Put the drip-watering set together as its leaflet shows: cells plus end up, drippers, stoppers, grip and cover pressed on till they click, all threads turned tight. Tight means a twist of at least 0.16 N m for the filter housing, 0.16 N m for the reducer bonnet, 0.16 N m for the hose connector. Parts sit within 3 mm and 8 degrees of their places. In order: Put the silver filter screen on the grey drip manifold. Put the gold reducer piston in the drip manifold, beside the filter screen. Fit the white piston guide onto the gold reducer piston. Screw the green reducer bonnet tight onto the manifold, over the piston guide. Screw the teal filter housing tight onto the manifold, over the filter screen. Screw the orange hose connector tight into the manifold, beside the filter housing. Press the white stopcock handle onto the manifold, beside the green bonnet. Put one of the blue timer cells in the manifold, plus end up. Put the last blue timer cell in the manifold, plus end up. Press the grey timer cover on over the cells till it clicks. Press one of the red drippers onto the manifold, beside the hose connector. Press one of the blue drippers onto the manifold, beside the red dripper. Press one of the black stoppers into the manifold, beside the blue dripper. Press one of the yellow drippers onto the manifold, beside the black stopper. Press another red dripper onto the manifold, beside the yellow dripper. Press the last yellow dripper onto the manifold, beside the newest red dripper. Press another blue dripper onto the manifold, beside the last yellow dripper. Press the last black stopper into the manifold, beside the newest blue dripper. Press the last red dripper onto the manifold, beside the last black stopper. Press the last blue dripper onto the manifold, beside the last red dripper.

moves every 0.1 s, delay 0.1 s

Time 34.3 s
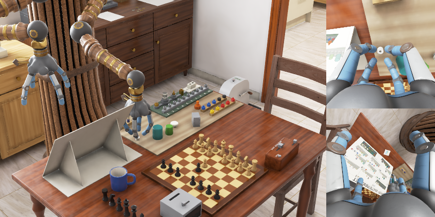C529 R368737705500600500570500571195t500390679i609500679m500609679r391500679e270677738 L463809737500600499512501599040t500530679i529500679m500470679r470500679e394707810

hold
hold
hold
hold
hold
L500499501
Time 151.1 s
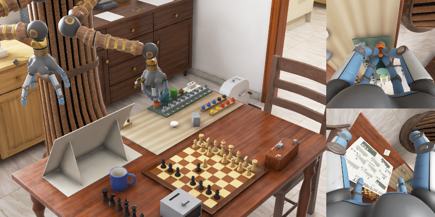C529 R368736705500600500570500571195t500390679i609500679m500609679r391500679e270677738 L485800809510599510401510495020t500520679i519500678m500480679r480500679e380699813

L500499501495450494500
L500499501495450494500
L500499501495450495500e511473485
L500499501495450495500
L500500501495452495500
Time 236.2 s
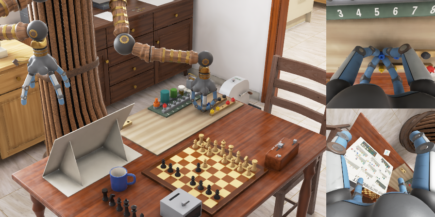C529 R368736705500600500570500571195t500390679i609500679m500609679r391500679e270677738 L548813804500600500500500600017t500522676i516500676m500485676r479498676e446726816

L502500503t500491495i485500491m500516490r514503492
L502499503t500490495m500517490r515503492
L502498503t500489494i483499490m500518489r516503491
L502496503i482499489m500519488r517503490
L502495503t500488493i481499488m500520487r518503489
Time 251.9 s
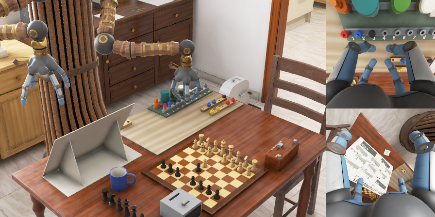C529 R368736705500600500570500571195t500390679i609500679m500609679r391500679e270677738 L527797805500600503498497600049t500535678i534501678m499466678r466499678e421725815

L549498484r498501501e549488492
L549500484498501499500e549487494
L546506485e547489498
L540512487498501499500e543492502
L526517492e529497505
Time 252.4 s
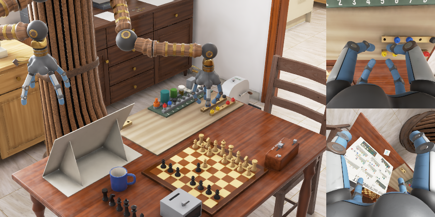C529 R368736705500600500570500571195t500390679i609500679m500609679r391500679e270677738 L553799796499600502499498600053t500537679i536500678m500464679r464500679e449718811

L512518496
L502511499
L499503500
L499500501
hold
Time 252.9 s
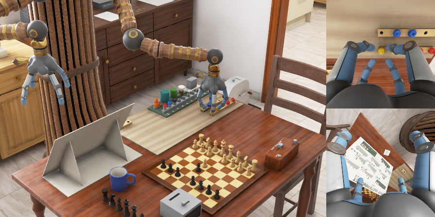C529 R368736705500600500570500571195t500390679i609500679m500609679r391500679e270677738 L558805794500600501500499600053t500537679i536500678m500464679r464500679e458718813

hold
hold
hold
hold
L501506502t500495500i496500500m500505500r505500500
L502513503
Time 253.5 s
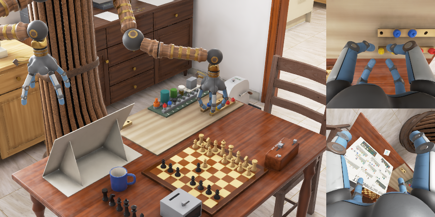C529 R368736705500600500570500571195t500390679i609500679m500609679r391500679e270677738 L558805794500600500500500600053t500537679i536500678m500464679r464500679e457718813

L502516503t500495500m500505500r505500500
L501514501t500495500i496500500m500505500r505500500
L500509501t500495500i496500500m500505500r505500500
L499504501t500495500i496500500m500505500r505500500
Lt500495500i496500500m500505500r505500500
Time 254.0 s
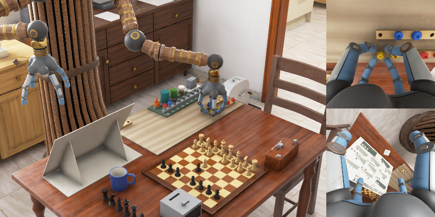C529 R368736705500600500570500571195t500390679i609500679m500609679r391500679e270677738 L559812794500600501500499600038t500529679i531500679m500470679r470500679e459721816

L500500501t500495500i496500500m500505500r505500500
Lt500499500i496500501m500505500r500500499
Li495500500m500506499
Lt500501499i495500500m500501499r499500499
Li494500499
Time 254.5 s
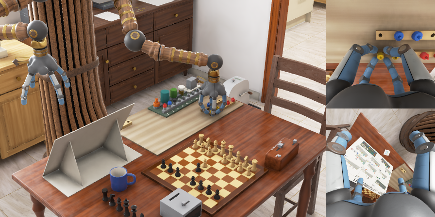C529 R368736705500600500570500571195t500390679i609500679m500609679r391500679e270677738 L559813794500600500499500600029t500525679i525500679m500477679r473500679e459721816

Li495500500
Lt500495498i494500497m500507497r505500498
Lt500494498i493500496m500509497r507500497
hold
hold
hold
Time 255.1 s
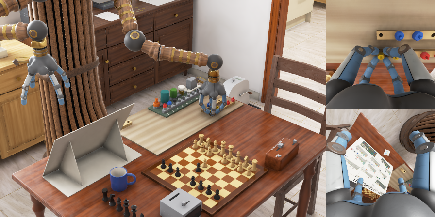C529 R368736705500600500570500571195t500390679i609500679m500609679r391500679e270677738 L559812794500600500500500600021t500522677i519501677m500481677r477499677e459721816

Lt500498499i496499498m500504498r504501498
Lt500497499i495499498m500505498r505501498
Lt500496498i494499497m500506497r506501497
Li493500496m500507496r507501496
Lt500495497i492500496m500508496r508501496
Lt500494497i491500495m500509495r509501495
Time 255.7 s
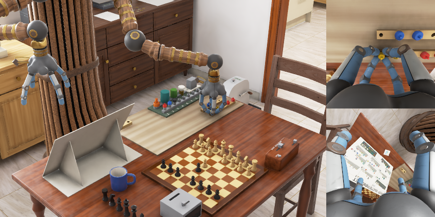C529 R368736705500600500570500571195t500390679i609500679m500609679r391500679e270677738 L559812794500600500500500600018t500521677i518500676m500483676r478499676e459721816

L501500503t500493496i490500494m500510494r510502495
Li489499494m500512494r511502495
L501498503t500492496i488500493m500513493r512502494
L501497503t500491495i487499492m500514492r512502493
L501495503i486500491m500515491r513502492
L500492503t500490494i485500491m500516490r514503492
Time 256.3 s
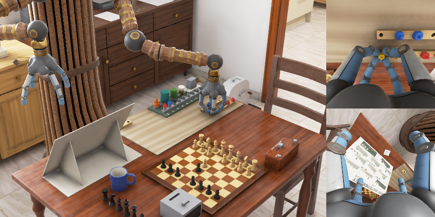C529 R368737705500600500570500571195t500390679i609500679m500609679r391500679e270677738 L559812794500600500500500600018t500521677i517500676m500483677r479497676e459721816

L500482503500499499500t500489494i484500491m500517490r515503492e498492494
L497472504500498500500t500489494i485500491r514503492e494490491
L485470510500496500500i484499491m500515491r515502492e481495491
L471474517500495500500t500490495i487499493m500513493r513502493e466501493
L459482523500494500500t500488494i485500491m500515491r516502491e457506496
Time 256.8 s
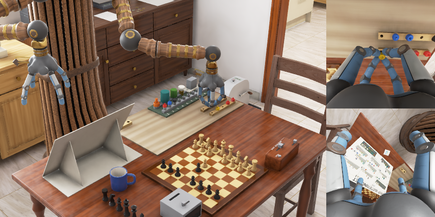C529 R368736705500600500570500571195t500390679i609500679m500609679r391500679e270677738 L555801797501600499495501600015t500520676i515501675m500485675r481498675e454718812

L453492528501493501500t500487492i482500488m501518488r518502489e454510501
L451498530501492501500t500486491i480500487m501519487r520502488e454511505
L452500529501492501500e454509507
L452501528501493501500i481500488m501519488e456507508
L454502527501493502500e459505508
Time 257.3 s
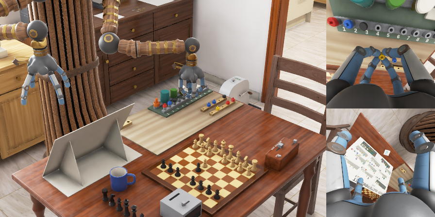C529 R368736705500600500570500571195t500390679i609500679m500609679r391500679e270677738 L530797811502600499482501598014t500519676i514501674m500485675r481497675e427723814

L466506521501495502500e470503507
L479509514501497501500
L490507507
Lt500491495i488500492m500511493r512502493
Li488500493m500510494
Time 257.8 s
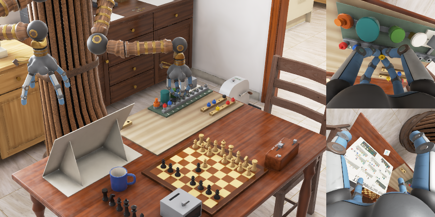C529 R368736705500600500570500571195t500390679i609500679m500609679r391500679e270677738 L516800819501600500475501597014t500519676i514501674m500485675r481497675e412725818

L500499501500500501500
hold
hold
hold
L500501500501500500500
L499503499503500499500
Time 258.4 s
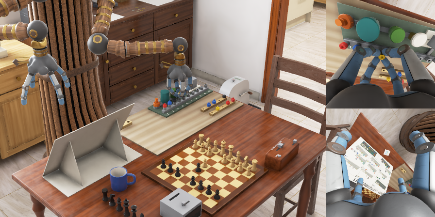C529 R368736705500600500570500571195t500390679i609500679m500609679r391500679e270677738 L516800819500600500475500597015t500520676i515500675m500485675r481497675e413725817

L498503498504500498500
L498504499503500498500
L499504500
L500504501500500500500
L500504502
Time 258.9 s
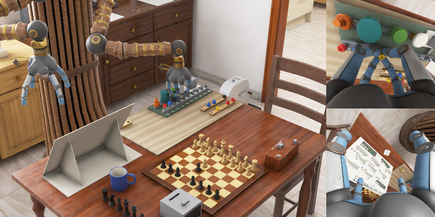C529 R368736705500600500570500571195t500390679i609500679m500609679r391500679e270677738 L516802818502600505475496597015t500520676i515500675m500485675r481497675e411726819

L500505502i488501492m501510494
L500505501
L500504501
L500504501
L500505502
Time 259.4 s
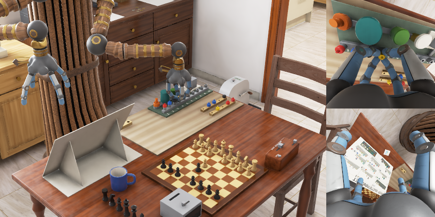C529 R368736705500600500570500571195t500390679i609500679m500609679r391500679e270677738 L516804818502600505475496597015t500520676i515501674m500485675r481497675e411727819

L500506502i486501492m500511494r513502493
L500508501t500489494i484501491m500514493r516502491
L500509501t500487493i481501489m500516491r518502490
Lt500486492i481499489m500521487r519503489
hold
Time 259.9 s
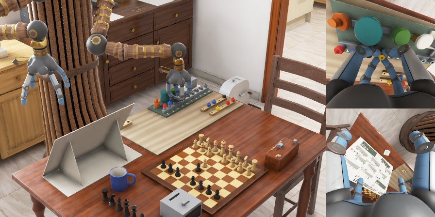C529 R368736705500600500570500571195t500390679i609500679m500609679r391500679e270677738 L516805818502600505475496597014t500519676i514501674m500485675r481497674e411727820

L500500501
hold
hold
L500501502
hold
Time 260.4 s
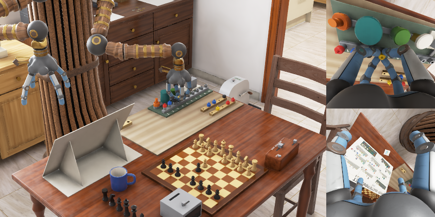C529 R368737705500600500570500571195t500390679i609500679m500609679r391500679e270677738 L516805817502600505475496597014t500519676i514501674m500486675r481497674e411727820

hold
L500500502t500492496i489500494m500511494r511502495
Lt500499500i499500500m500501500r501500500
L499499502t500501500i501500500m500499500r499500500
L499497502t500502500i501500500m500499500r499500500
L500489502t500502499i502500499m500499499r499501499
L501479502t500503499i502500499m500498499r498501499
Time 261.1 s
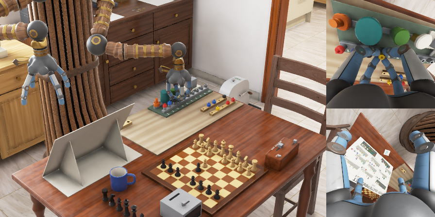C529 R368736705500600500570500571195t500390679i609500679m500609679r391500679e270677738 L516804818502600505475496597018t500521677i516500675m500483677r479496675e411727820

L504477501t500509501i513500501m500487500r490502501
L511481501500501500500t500512502i517500503m500482502r485502503
L526489501499503501500t500511503i516500504m500484503r488502504e527496491
L540496502499504501500i510500503r493501503e542497491
L548499502499505501500t500503501m500496502r497501502e549498494
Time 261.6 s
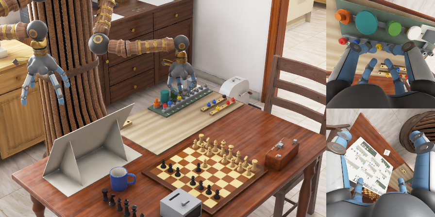C529 R368736705500600500570500571195t500390679i609500679m500609679r391500679e270677738 L521795818502600504477496597045t500533678i531501677m500468677r467499677e417725816

L551499502499505500500i503499501m500498501e550498496
L551499502498505500500t500501500r499500500e551496498
L551499502498505500500r499500500e550494500
L551499502498505499500i501500500e550492502
L551500501498505499500e550490503
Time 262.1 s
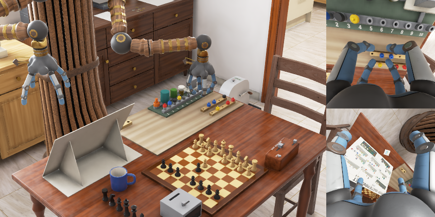C529 R368736705500600500570500571195t500390679i609500679m500609679r391500679e270677738 L549795818500600503486497599052t500536679i536500679m500464679r464500679e445723814

L551501501498505499500e550489506
L551503501498505499500e550489509
L547510501498505499500e546491513
L540518502498505499500e540495516
L524521501e526499514
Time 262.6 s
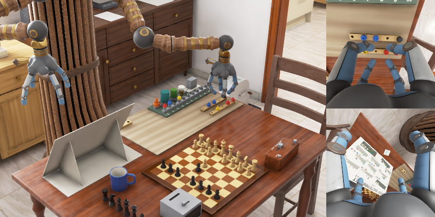C529 R368736705500600500570500571195t500390679i609500679m500609679r391500679e270677738 L576797818499600501496499600053t500536679i537500679m500464679r464500679e473717819

L510520500499502498500e511503509
L502512500
hold
L499500500499500499500
L500500501
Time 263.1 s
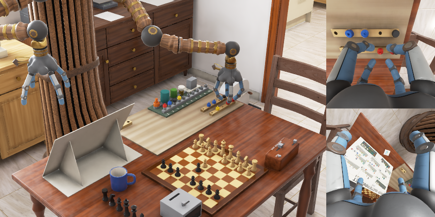C529 R368736705500600500570500571195t500390679i609500679m500609679r391500679e270677738 L583805818500600501499499600053t500536679i537500679m500464679r464500679e480717823

hold
hold
hold
hold
L500506501t500495500i495500500m500505500r505500500
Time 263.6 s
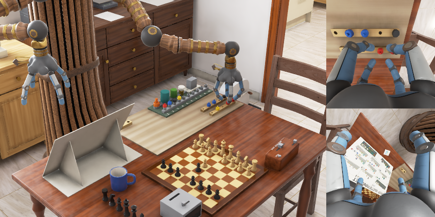C529 R368736705500600500570500571195t500390679i609500679m500609679r391500679e270677738 L583805818500600500499500600053t500536679i537500679m500464679r464500679e480718823

L500513501
L500516502t500495500m500505500r505500500
L500515502t500495500i495500500m500506500r505500500
L500510501t500495500i495500500m500505500r505500500
L500504501t500495500i495500500m500506500r505500500
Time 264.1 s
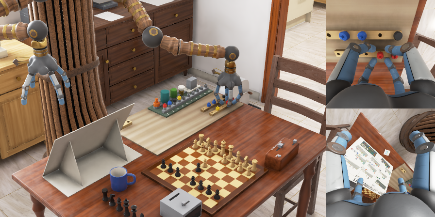C529 R368736705500600500570500571195t500390679i609500679m500609679r391500679e270677738 L583812818500600500499500600039t500530679i531500679m500470679r470500679e481720825

Lt500495500i495500500m500506500r506500500
L499500501t500495500i495500500m500503500r506500500
Lt500499500i495500500m501500499r501500500
Lt500501500i498500500
Lt500494497i493500496m501511495r510501495
hold
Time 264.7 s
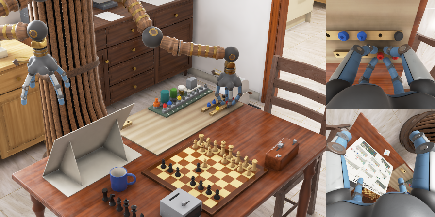C529 R368736705500600500570500571195t500390679i609500679m500609679r391500679e270677738 L583813818500600500499500600032t500525679i525500679m499474679r474499680e481720826

Lm500510497
Li495499497m502507497
Lt500497498i494499497m502508496r507502496
Lt500496498i493498497m502509496r509502496
Li492498496m502510495r510502495
L500500502t500494498i491498496m502511495r511502495
L500499502t500494497i490498495m502512494r512502494
L500498502t500493496i488498494m502513493r513502493
L500497502t500492496i488498494m503514493r514503493
L500495502i487498493m503515492r514503492
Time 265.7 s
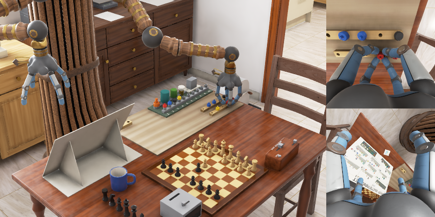C529 R368737705500600500570500571195t500390679i609500679m500609679r391500679e270677738 L583812818500600500499500600021t500520677i521502677m497479678r479497677e481720826

L499492501t500491495i487497492m504516491r515503491
L499482501t500491495i486497492m504517491r516504491
L496472502t500490494i488497493m505517490r516505491e496491490
L482471503i488497493m503513492r514503493e482495485
L467473505500499501500t500490494i485497492m502515491r516503491
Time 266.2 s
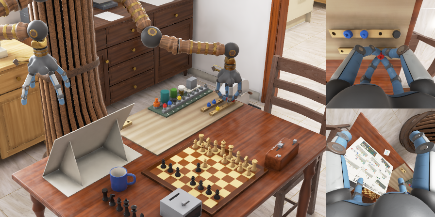C529 R368736705500600500570500571195t500390679i609500679m500609679r391500679e270677738 L582805818501600500499500600015t500518676i517503675m497484676r483497675e479718823

L455483507t500489494i484497491m502516490
L448492507t500489493i483497490m502517489r517503489e451514492
L445499508501499501500t500488493i482497489m502518489r519503489e449514495
L445501509t500487492i481497488m502519488r520503488e449513498
L445501508i480497488m502520488e450512501
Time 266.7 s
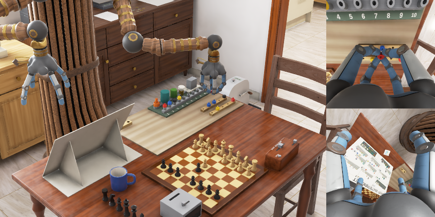C529 R368736705500600500570500571195t500390679i609500679m500609679r391500679e270677738 L558797821501600499498501600014t500518676i517503675m497484675r483497675e454724817

L444501508i480497487m502520487r521503487e450511503
L445501508500499502500e450508505
L449502508e454506506
L462506506e466503506
L476510504
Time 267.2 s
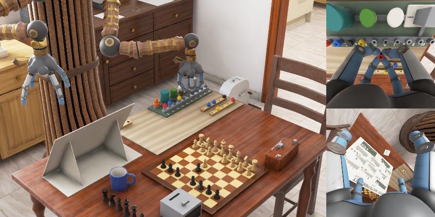C529 R368736705500600500570500571195t500390679i609500679m500609679r391500679e270677738 L529797825501600499497501600014t500518676i517503674m497484675r483497675e425730819

L489507502
L497503502t500491495i487496492m501513492r514502492
Lt500492495i488496493m501512493r513502493
hold
Li487497493
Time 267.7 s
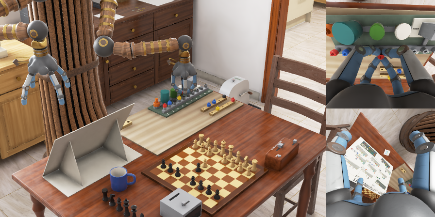C529 R368736705500600500570500571195t500390679i609500679m500609679r391500679e270677738 L523800826500600500497500600015t500518676i517503675m497484676r483496675e419730821

hold
hold
hold
L500501501501500499500
L500503500502500498500
L500504500502500498500
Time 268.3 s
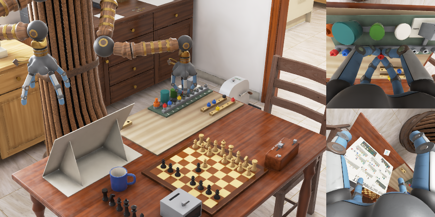C529 R368736705500600500570500571195t500390679i609500679m500609679r391500679e270677738 L523800826500600500497500600015t500518676i517503675m497484676r483497676e419731821

L500505500
L500505501
L499505501
L499504501
L500504501
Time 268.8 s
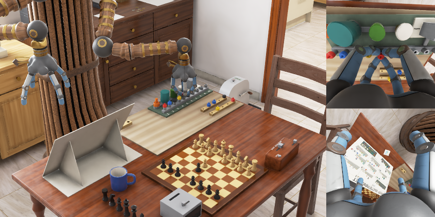C529 R368736705500600500570500571195t500390679i609500679m500609679r391500679e270677738 L523803825502600502496498600015t500518676i517503675m497484676r483497676e418732822

L500505502
L500505502
L500504501
L500506501t501490495i484497491m500515492r516502491
L500507501t501488494i481497489m500517490r519502489
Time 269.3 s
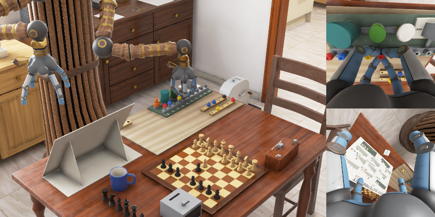C529 R368736705500600500570500571195t500390679i609500679m500609679r391500679e270677738 L523805825502600502497498600015t500518676i517503674m496484675r483497676e418732823

L500509502t501487492i479497487m500520488r521502487
L500509502t501487492m501519488
L500500501500500500500t500486492i481497489m504521487r521504487
hold
hold
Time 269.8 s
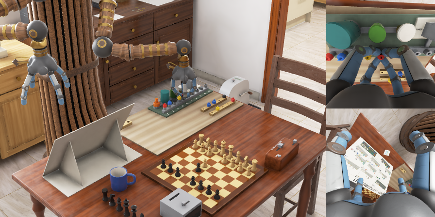C529 R368737705500600500570500571195t500390679i609500679m500609679r391500679e270677738 L523805825503600502497498600014t500518676i517503674m496484675r483496675e418733823

hold
hold
hold
L500500502t500487492i482497489m502519488r519503488
Lt500494497i492499496m501509496r509501496
L500499502t500501500i500500501m501500500r500500501
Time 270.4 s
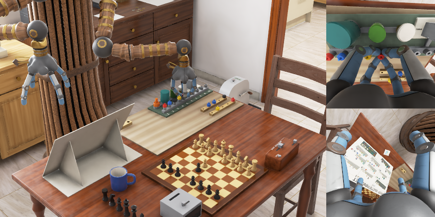C529 R368736705500600500570500571195t500390679i609500679m500609679r391500679e270677738 L523805825503600502497498600014t500518676i517503674m497484675r483497675e417733823

L500496501i501500500m500499500r499500500
L500487501t500502499i502500499m500499499r499500499
L501478501t500502500i502500499m500498499r498500499
L505477498t500504500i504500500m500496500r496501500
L513482494500500501500t500511502i513498503m502487502r487502502
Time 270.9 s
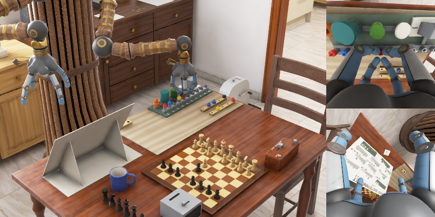C529 R368736705500600500570500571195t500390679i609500679m500609679r391500679e270677738 L523798825503600502497498600019t500521676i519503674m497482675r481496675e417732822

L527491487t500514502i515498504m502484503r485503503e530489487
L541497480499501501500i513497503m502486503r487502503e542487486
L547499476t500506501m502491502e547487487
L548500476i504499501r496501501e548486490
L548500476499501500500t500501500e548484492
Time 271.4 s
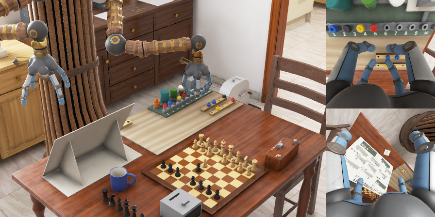C529 R368737705500600500570500571195t500390679i609500679m500609679r391500679e270677738 L542795815500600502497498600051t500536679i535500678m499465679r465499679e435726816

L548501476498501499500t500501500e549483495
L545509477498501499500e546486500
L539517480498501499500e542490505
L525522487e528497507
L510522495e513502506
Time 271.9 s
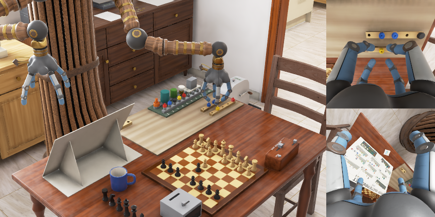C529 R368736705500600500570500571195t500390679i609500679m500609679r391500679e270677738 L565800803499600501499499600053t500537679i536500679m500464679r464500679e462718815

L502514499e503504504
hold
hold
hold
hold
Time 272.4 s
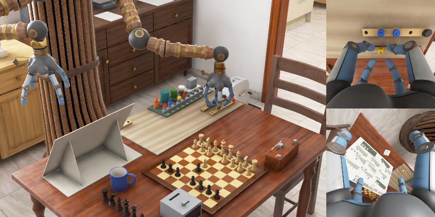C529 R368736705500600500570500571195t500390679i609500679m500609679r391500679e270677738 L567805802500600500499500600053t500537679i536500679m500464679r464500679e465719816

L500507501t500498500i497500500m500503500r503500500
L500514501t500495500i495500500m500505500r505500500
L500516502r505500500
L499514501t500495500i495500500m500505500r506500500
L499509501t500495500i495500500m500505500r506500500
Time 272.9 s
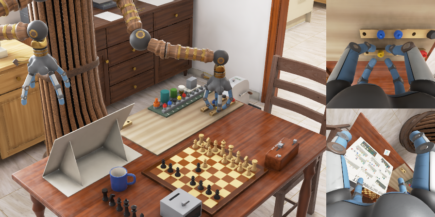C529 R368736705500600500570500571195t500390679i609500679m500609679r391500679e270677738 L567811802500600500499500600044t500532679i532500679m500468679r468500679e466720818

L499505501t500495500i495500500m500505500r506500500
Lt500495500i495500500m500505500r506500500
Lt500495500i495500500m500505500r506500500
Lt500501500i495500500m500502500r501500499
Lt500496498i494499497m500506497r507501496
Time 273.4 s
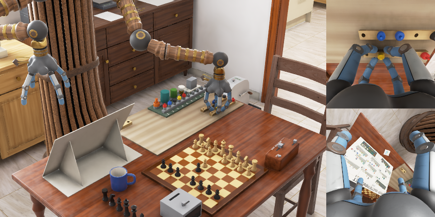C529 R368736705500600500570500571195t500390679i609500679m500609679r391500679e270677738 L567813802500600500499500600033t500526679i526501679m500474679r474499680e466721819

Lt500489494i484499491m501517491r518501490
Lt500482491i476499486m501524486r525501486
Lt500489494i484499491m501516491r517501491
Lt500491495i484497491m503515491r516503491
Lt500491495i485496491m504515491r516505491
